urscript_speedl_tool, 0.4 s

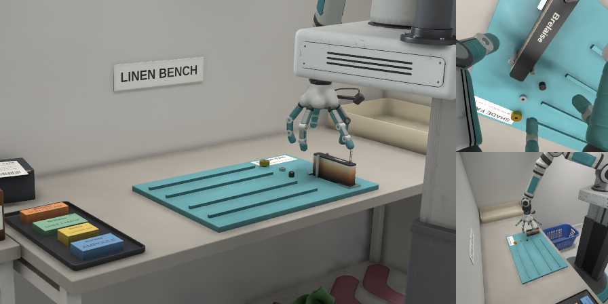R 243 484 1875, 0 100 0, -96 0 -29, 115, tips 0 -69 147, 113 -37 129, 38 52 147, -37 52 147, -113 -37 129. Camera 596, 1 27 96, 100 -3 0

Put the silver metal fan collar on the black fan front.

speedl(in_tool([-0.076, 0.069, 0.002, 0.00, 0.00, 0.70]), a=5)
rq_move(118)
set_thumb([0.000, 0.024, 0.000])
set_index([0.000, 0.000, 0.000])
set_middle([-0.020, -0.026, 0.000])
set_ring([0.020, -0.029, -0.001])
set_little([0.000, 0.000, 0.000])
